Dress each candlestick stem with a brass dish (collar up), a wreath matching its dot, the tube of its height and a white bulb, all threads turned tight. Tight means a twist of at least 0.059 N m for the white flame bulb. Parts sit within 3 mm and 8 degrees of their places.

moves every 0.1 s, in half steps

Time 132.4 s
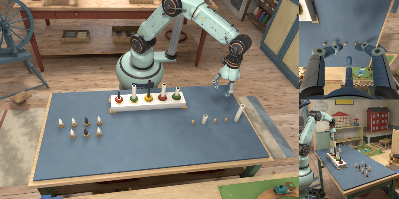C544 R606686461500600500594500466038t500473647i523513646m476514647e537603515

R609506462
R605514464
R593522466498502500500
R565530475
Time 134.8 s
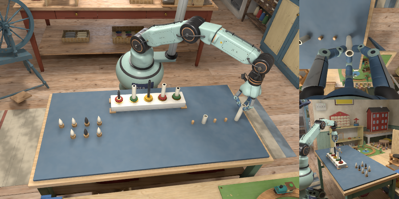C544 R630701452500600500594500465017t500484646i515508646m486508646e560630504

R492448502
R478432505t500508497i489494495m511495495
R450426508
R420430509t500508496
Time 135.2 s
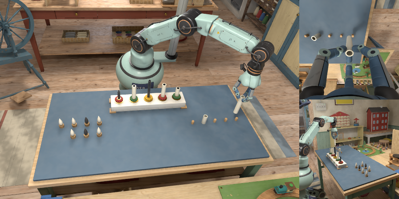C544 R622686453500600500594500465017t500485646i515508646m486508646e555622506

R402436512t500509496i488493494m512494494
R396444514500500500500t500510495i487492493m514493493
R396452514
R394458514
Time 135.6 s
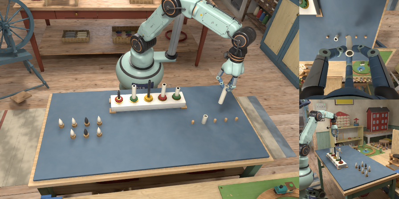C544 R599674456501600499594499465016t500485646i515508646m486508646e536604514

R392462514m513493493
R388462514
R388464514
R388466514
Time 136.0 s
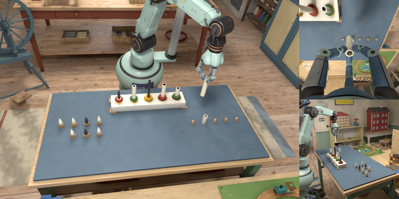C544 R575666460501600500594499465016t500485646i515508646m486508646e519593524

R389468516
R389470516
R389472516
R389474516
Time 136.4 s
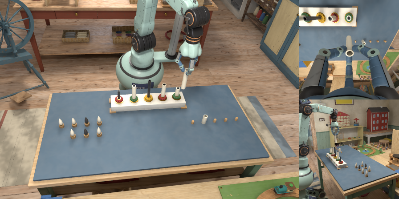C544 R553660463501600500594499465016t500485646i515508646m486508646e507588537

R387476517
R387478519500500500500
R389482520
R391486520
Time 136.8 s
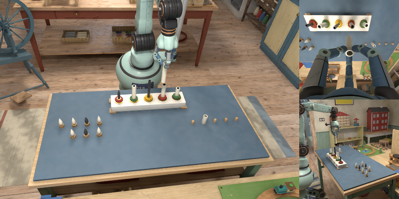C544 R528655468502600500594498465016t500485646i515508646m486508646e501585551

R413496519
R433506519
R461510516
R484510509
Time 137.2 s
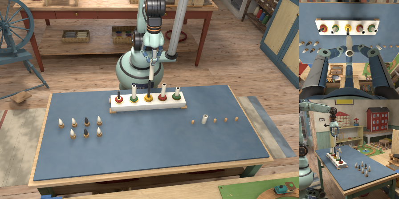C544 R513656472502600500594498465016t500485646i515508646m486508646e503585558

R496506502
R498502500500500502500
Ri486492492m513494493
hold
